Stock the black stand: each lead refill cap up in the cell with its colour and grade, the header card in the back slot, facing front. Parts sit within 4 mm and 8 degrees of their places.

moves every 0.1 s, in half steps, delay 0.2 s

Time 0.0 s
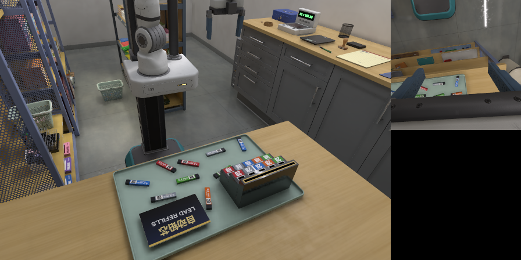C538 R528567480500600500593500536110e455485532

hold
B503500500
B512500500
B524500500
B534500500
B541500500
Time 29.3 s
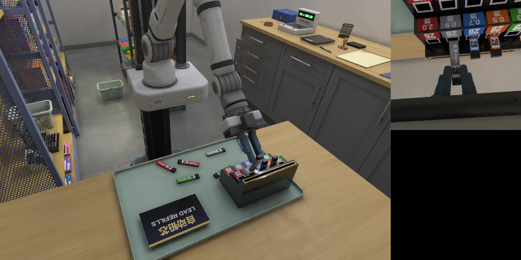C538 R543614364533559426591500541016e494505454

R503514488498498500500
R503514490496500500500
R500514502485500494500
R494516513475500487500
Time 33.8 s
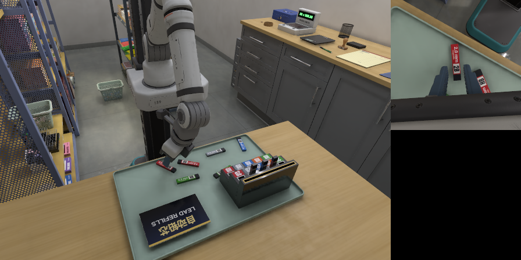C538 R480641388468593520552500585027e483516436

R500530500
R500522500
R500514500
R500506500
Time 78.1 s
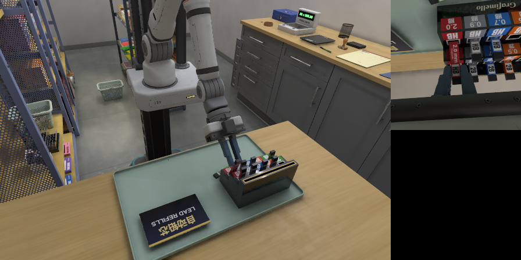C538 R530624369531564430591501541015e491506451

R494526515473498487500
R494530513477500489500
R497528508485500492500
R498522504490500497500
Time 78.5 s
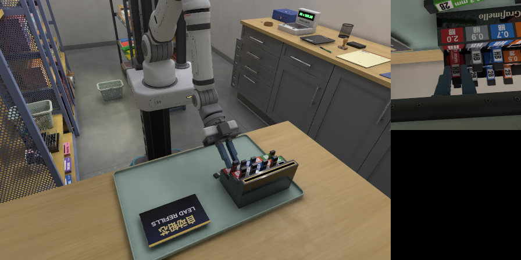C538 R529629371536548420591501541015e495512445

R498510502496500498500
hold
hold
R500498500500500500511
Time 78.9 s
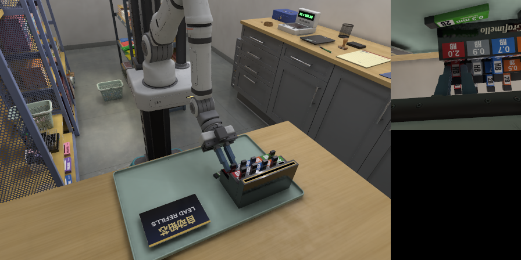C538 R529632372537544418591501541015e497516441

hold
R500498500
R500496502
R495490510
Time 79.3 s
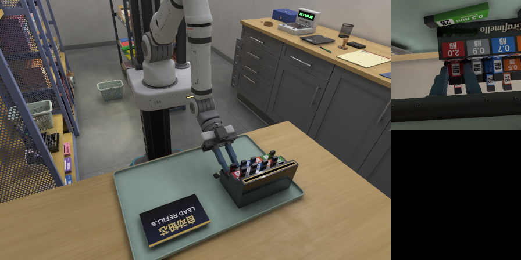C538 R529632372537544418591501541026e496516442

R492484519502500502500
R487480529509498507500
R486482535519496512540
R487494529528494519540
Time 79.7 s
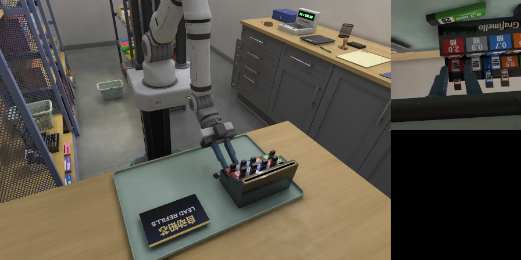C538 R527629376536549421591502542026e495512445

R492510521538492524540
R494518515541492527540
R496518514541490527540
R494518515542492525500
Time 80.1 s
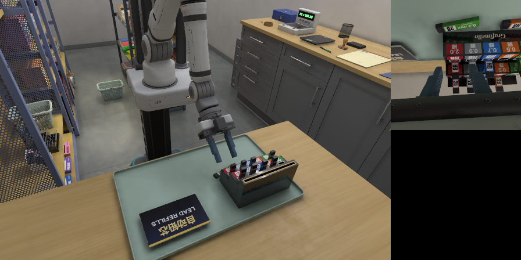C538 R526630380531570436588504547055e490504453

R494518513540494522500
R496518514538496520500
R496518514538498520500
R494518515540496522500
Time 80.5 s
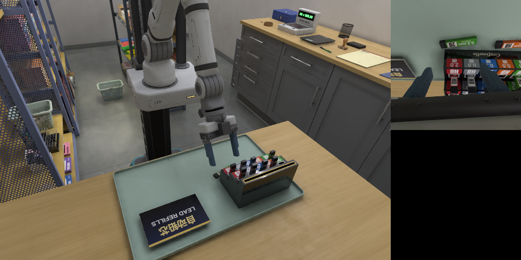C538 R525634383521589460585504552086e489504453

R492520515542492525500
R492522515542490525500
R494522513538490524500
R495520510528492517500
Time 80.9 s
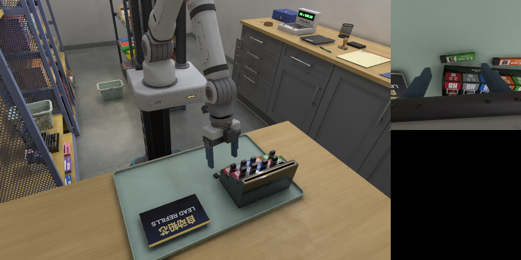C538 R523638386505599491581501558086e492509448

R497516508519494512500
R498510504
R500504502
hold
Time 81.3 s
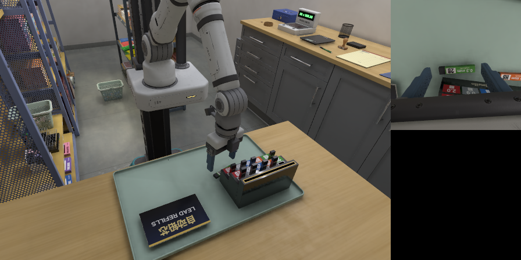C538 R523641387497600503579500561086e496515443

hold
R498510502500502500500
R498522504500504498500
R498530504
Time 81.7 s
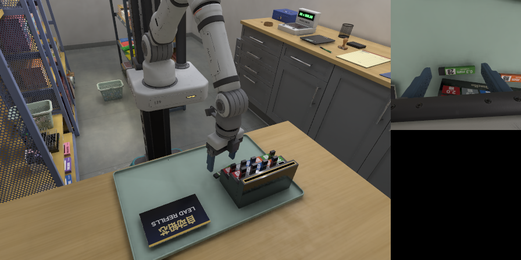C538 R523642388497600503579500561086e496515442

R500530502
R500522502
R500512502
R500506502
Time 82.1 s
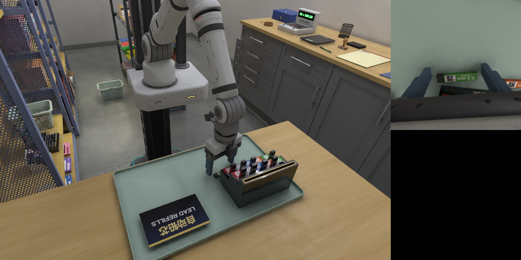C538 R523647388498600503580500560086e497518440

R500504500500500500485
hold
R500502500
hold
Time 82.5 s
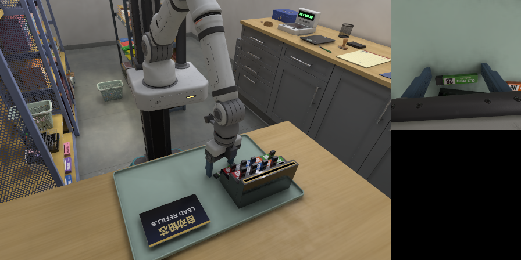C538 R523649388498600503580500560079e497518439

hold
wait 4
R496498504502494500500
R491494505502488502500
R485494508500482502500
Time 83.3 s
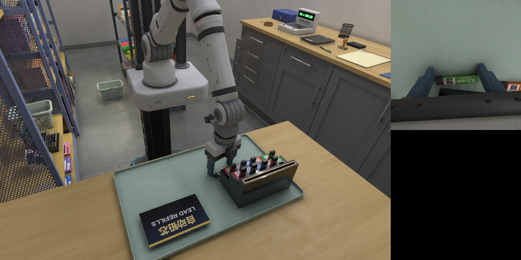C538 R523649388498600503580500560074e497518439

R483494510500478500500
R478498514500474500500
R477498512500472500500
R476500514500472500500
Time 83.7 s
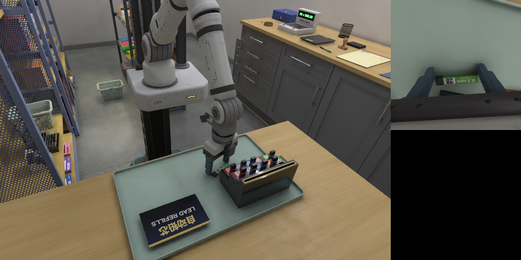C538 R520648390497600503571500570074e495516441

R479502512500476500500
R483504510500482500500
R489506505500488500500
R494504503
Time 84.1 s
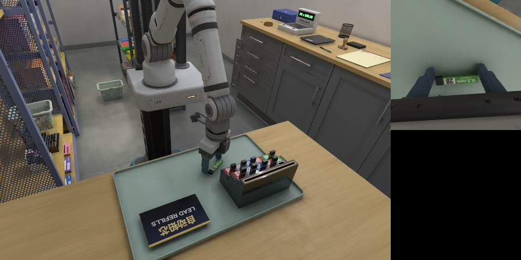C538 R515648393497600502557500582074e493514441

R498502502500498500500
hold
hold
R500500500500500500512
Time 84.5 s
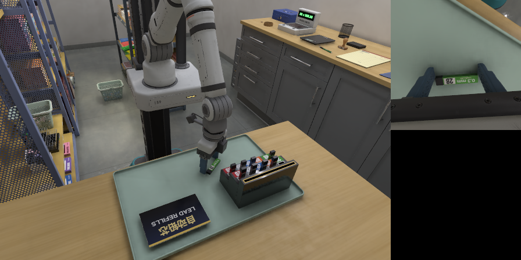C538 R514649393497600502553500584074e493514441

R500498500
hold
R500494500
R500484500
R500474500502506500500
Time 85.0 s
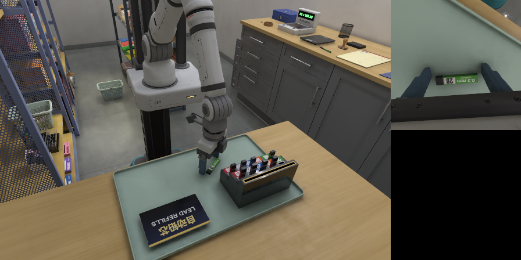C538 R514648393497600502553500584086e493514442

R496474500506524503500
R494478497512544503460
R494484497514558504460
R496488498516562504460
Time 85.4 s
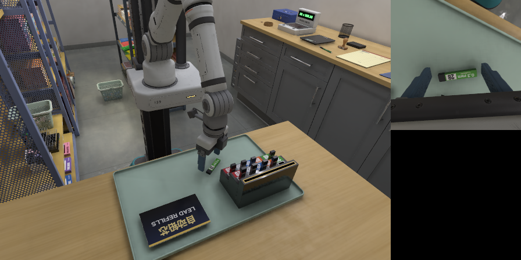C538 R513643393497600508570497571082e492513443

R496490500516562504460
R498490498516562504460
R501490494514562504468
R503492494514562504500
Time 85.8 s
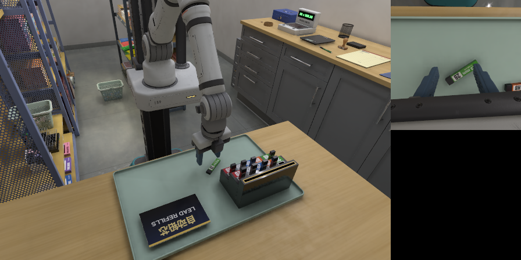C538 R513641393500598519592493538051e490514440

R505492494516560504500
R507494493516562504500
R507494491514562504500
R507496489514560504500
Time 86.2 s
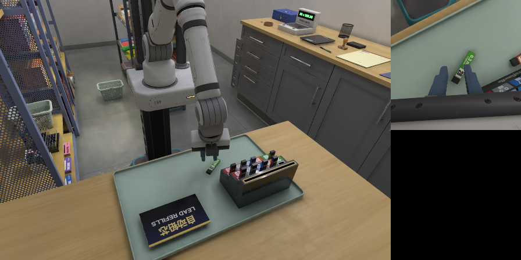C538 R514639391509595528599494488028e488517436

R507500489514554504500
R507504489512548503500
R507506493508534503500
R502508496504522500500
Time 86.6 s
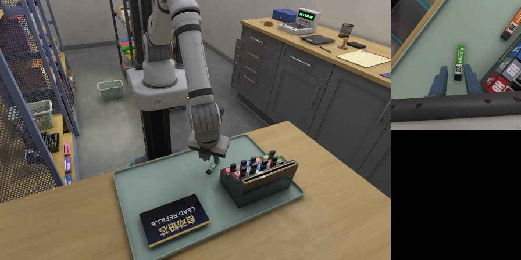C538 R515639389517593532590499456028e486519433

R500506498502510500500
hold
hold
R500500500
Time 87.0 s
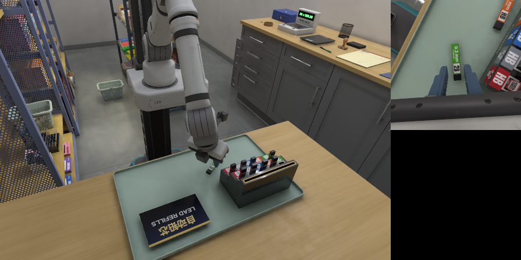C538 R516640388520593532585501447028e485520432

R500502500
R502510500
R502520500498500500500
R502528500
R500528500
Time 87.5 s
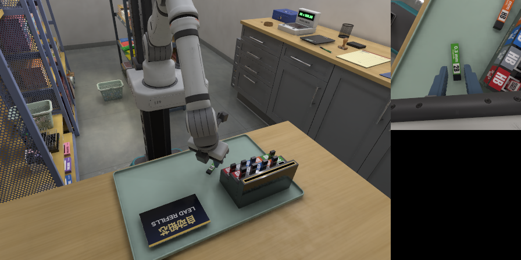C538 R516643388520593532585500447028e486521432

R500522500
R500514500
R500506500
R500502500500500500485
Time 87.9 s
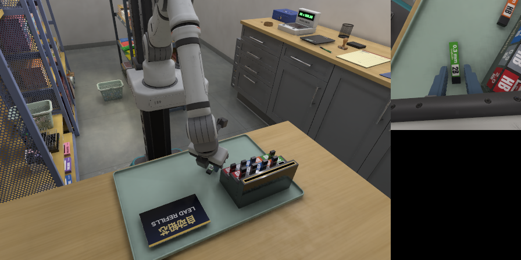C538 R516647388520593532585500447028e487524430

R500502500
hold
hold
hold
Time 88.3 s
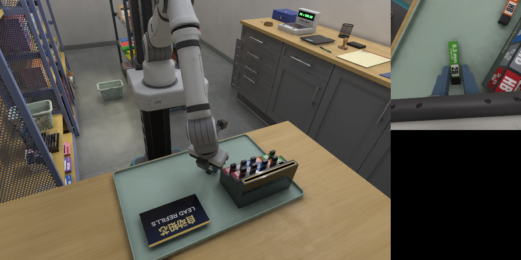C538 R516648388520593532585500447016e487524429

R500502502500500500496
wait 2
R500488500
R502474500498498498500
R515450496485492492500
R529434493469484487500
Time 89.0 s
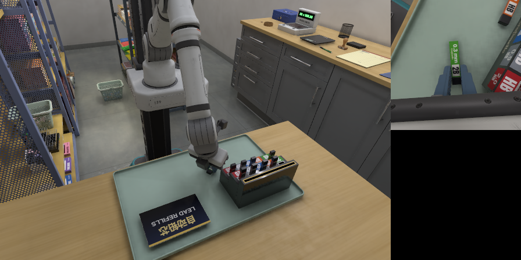C538 R516646388520593532585500447015e486523430

R543432491458476483500
R550440487454472483500
R554446484453470487500
R554448486451470489500
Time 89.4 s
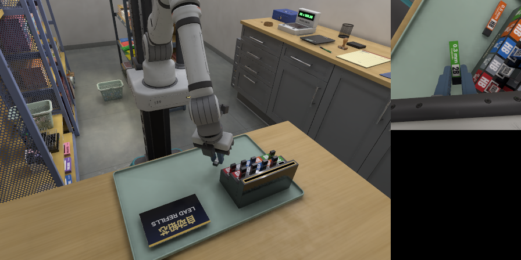C538 R523634386526596513590481461015e486511442

R556450486451470493500
R554452486448470494500
R556454486450470499500
R556454486450472501500
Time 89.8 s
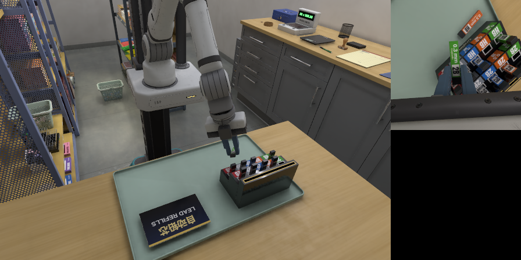C538 R536622383533593482594466494015e488503454

R560454486449478503500
R560458486452484501500
R545470489466492500500
R527482493480498500500
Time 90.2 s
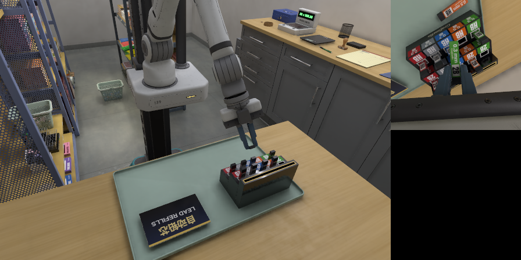C538 R548613380537582456593470522015e491500461

R515490496488500501500
R512492497490500501500
R516490498488498499500
R519490496488498499500
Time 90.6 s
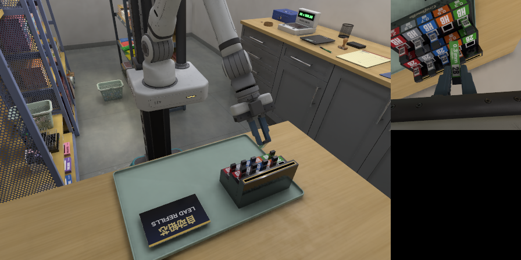C538 R551611379536577448593474525015e493499463

R519490496488498499500
R523490496484498500500
R539488492471494505500
R553492490460488512500
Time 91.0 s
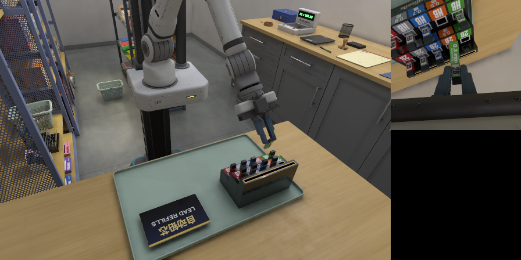C538 R555609378537572442593476529015e495500464

R555510490460488520500
R543528493470490521500
R525534497482494514500
R508528499493496507500
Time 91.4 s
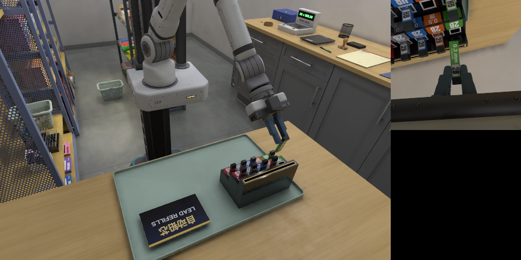C538 R566610376534559427592496540015e504505462

R500514500
R498504500502500500500
hold
hold
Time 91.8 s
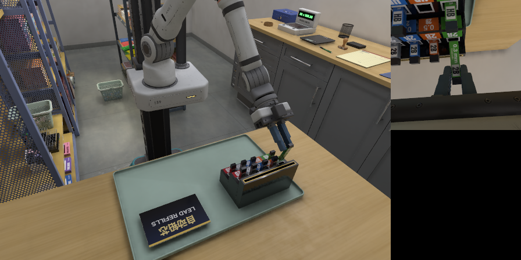C538 R567614375534558426591501541015e507507461

R500502496
R503504492
R503506490500502502500
R503506492
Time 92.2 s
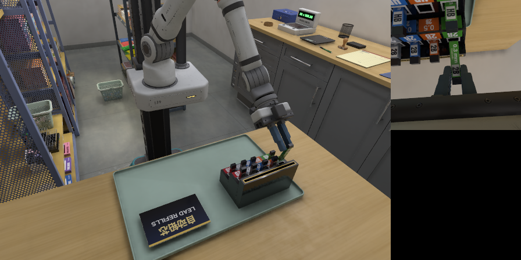C538 R567614375533558426591500541015e507508460

R505508492500500500500
R503512492496500498500
R498516500485500492500
R495520511475500489500
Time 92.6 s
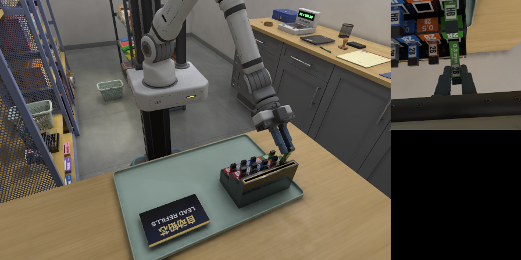C538 R568616373533558426591501541015e509510459

R494526515473498487500
R496530514475498487500
R497528510485500492500
R499520506492500497500
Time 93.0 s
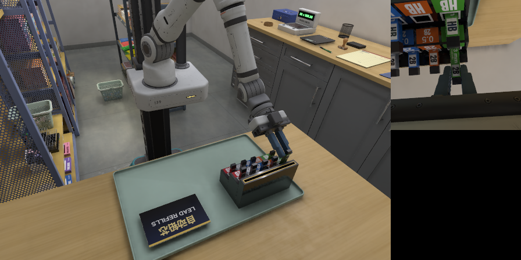C538 R567621375537543418591501541015e514516455

R498510502
hold
hold
R500498500500500500500
